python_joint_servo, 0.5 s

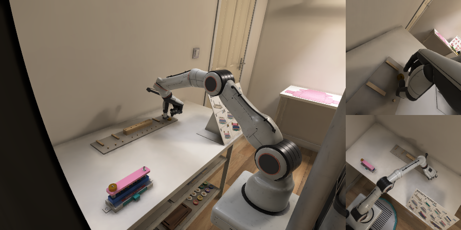R joints 12 51 60 -61 74 70, 777 -272 824, 0 0 -100, 9 -100 0, 18, tips 24 39 154, 24 95 156, 9 62 104, -14 57 93, -30 55 83. Torso joints 423. Base. Camera -19 693 1406, 57 -71 -41, -76 -65 7
arm.servo_j([0.204, 0.898, 1.056, -1.063, 1.286, 1.223])
arm.gripper.move(0.018)
arm.move_thumb(0.024, 0.039, 0.154)
arm.move_index(0.024, 0.095, 0.156)
arm.move_middle(0.009, 0.062, 0.104)
arm.move_ring(-0.014, 0.057, 0.093)
arm.move_little(-0.030, 0.055, 0.083)
torso.move(0.423)
base.move(0.000, 0.000, 0.000)

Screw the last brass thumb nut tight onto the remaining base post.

arm.servo_j([0.204, 0.916, 1.068, -1.064, 1.257, 1.257])
arm.gripper.move(0.019)
arm.move_thumb(0.024, 0.039, 0.155)
arm.move_index(0.024, 0.094, 0.156)
arm.move_middle(0.009, 0.062, 0.106)
arm.move_ring(-0.014, 0.057, 0.094)
arm.move_little(-0.030, 0.055, 0.085)
